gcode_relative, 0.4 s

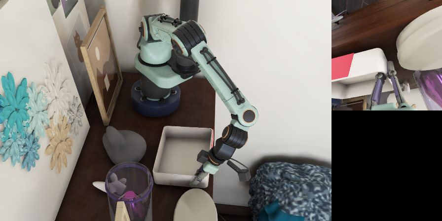R 150 372 52, 26 -30 -92, 75 66 0, 2. Camera 615 806 866, -47 -57 -67, -78 62 2

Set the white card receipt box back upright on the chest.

G91 G1 X-1.2 Y1.9 Z-14.1 A-3.3 B-2.9 C0.1 S0.0
